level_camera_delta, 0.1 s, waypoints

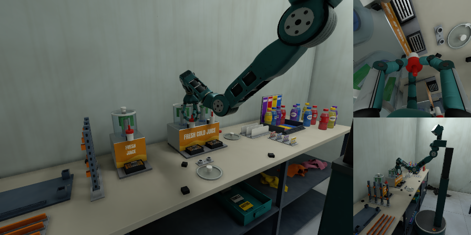R 82 242 925, 0 100 -2, -41 -2 -91, 29, tips 0 -19 151, 23 13 151, -20 11 150. Base. Camera 452, -1 24 97, 100 4 0

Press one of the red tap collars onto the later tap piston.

R500499500499500498485t500531480i460477471m537478471 B500500500
